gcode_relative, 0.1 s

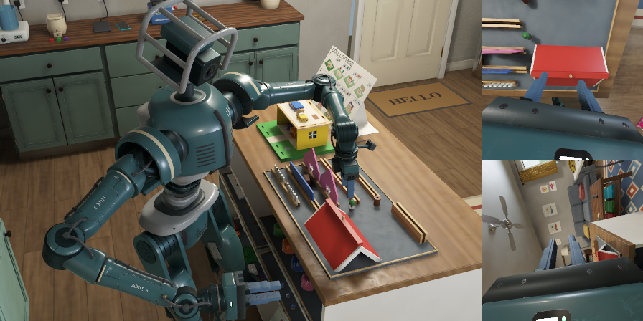R 489 -287 275, 74 68 -1, -1 0 -100, 24. L 423 276 203, 8 7 -99, 64 -77 0, 58. Base. Camera 943 -1068 1213, -48 69 -54, 83 56 -2

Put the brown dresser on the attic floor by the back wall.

M100 (base) -3.0 2.4 0.0
